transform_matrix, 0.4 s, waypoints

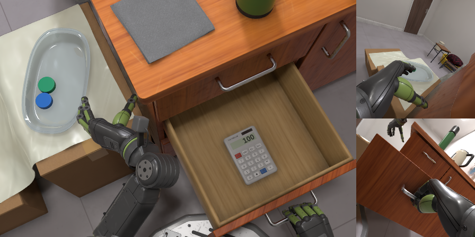R 286 -101 403, 46 46 -76, 54 54 65, 0, tips 14 48 122, 21 53 126, 4 48 124, -12 48 121, -28 59 110. L 360 376 610, 82 32 -48, 39 -92 6, 95, tips 15 6 125, 21 -103 125, 4 -104 126, -13 -103 122, -28 -101 104. Camera 107 124 1485, 29 11 -95, 33 -94 -1
right matrix: -0.711 0.535 0.456 0.286 0.703 0.544 0.458 -0.101 -0.003 0.646 -0.763 0.403; gripper: 0.000; thumb: 0.014 0.048 0.122; index: 0.021 0.053 0.126; middle: 0.004 0.048 0.124; ring: -0.012 0.048 0.121; little: -0.028 0.059 0.110
left matrix: 0.421 0.391 0.818 0.360 0.233 -0.919 0.319 0.376 0.877 0.056 -0.478 0.610; gripper: 0.095; thumb: 0.015 0.006 0.125; index: 0.021 -0.103 0.125; middle: 0.004 -0.104 0.126; ring: -0.013 -0.103 0.122; little: -0.028 -0.101 0.104

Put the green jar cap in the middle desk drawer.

right matrix: -0.706 0.539 0.459 0.283 0.708 0.541 0.454 -0.103 -0.004 0.646 -0.763 0.406; thumb: 0.019 0.074 0.108; index: 0.020 0.033 0.116; middle: 0.005 0.042 0.121; ring: -0.012 0.044 0.119; little: -0.027 0.055 0.109
left matrix: 0.518 0.003 0.856 0.364 -0.208 -0.970 0.129 0.421 0.830 -0.244 -0.501 0.595; gripper: 0.083; thumb: 0.015 0.002 0.125; index: 0.021 -0.095 0.126; middle: 0.004 -0.096 0.125; ring: -0.012 -0.096 0.122; little: -0.028 -0.099 0.106
